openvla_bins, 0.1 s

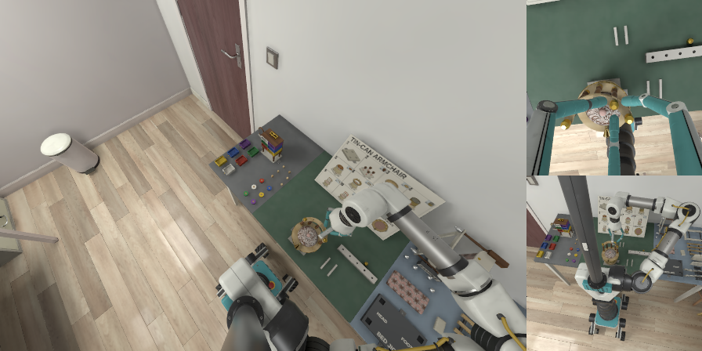R 251 216 745, -2 46 89, 8 89 -45, 25, tips 0 -19 199, 16 10 199, -16 9 199. Base. Camera 1772, 0 -45 -89

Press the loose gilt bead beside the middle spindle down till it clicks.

128 127 127 129 129 128 36 128 128 128 128 128 128 128 128 128 128 128 128
